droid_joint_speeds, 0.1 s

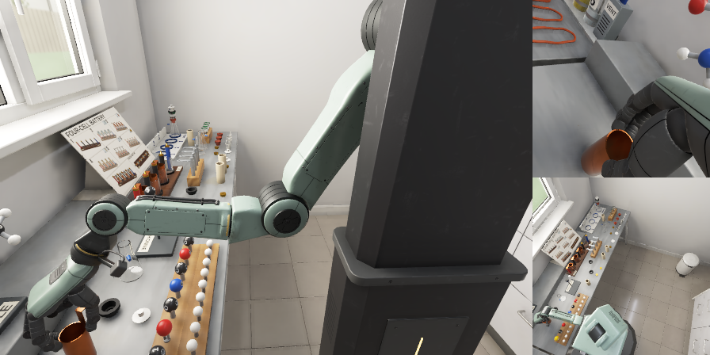R joints -97 25 75 15 -66 -25, -64 639 91, 0 -1 -100, -51 86 -1, 40, tips 20 26 148, 31 84 150, 7 86 150, -13 50 71. Torso joints 739. Base. Camera -461 267 627, 90 -5 -44, -5 -100 1

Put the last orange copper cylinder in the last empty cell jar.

[-0.26, -0.14, 0.20, -0.92, 0.12, 1.45, 0.78, 0.000, 0.000, 0.000, 0.000, 0.000, 0.000, 0.000, 0.000, 0.000, 0.000, 0.009, -0.020, 0.000, 0.000, 0.000, 0.00]
